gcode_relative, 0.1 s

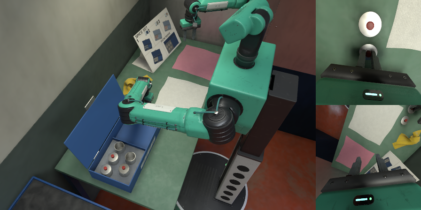R 382 -414 1220, -1 1 -100, 76 64 0, 44. L 544 -95 875, 0 1 -100, -100 0 0, 16. Base. Camera 84 794 2135, 24 -57 -78, -93 -37 -1

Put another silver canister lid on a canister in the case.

T2 G91 G1 X-0.3 Y0.3 Z5.0 A0.0 B0.0 C0.0 S10.3
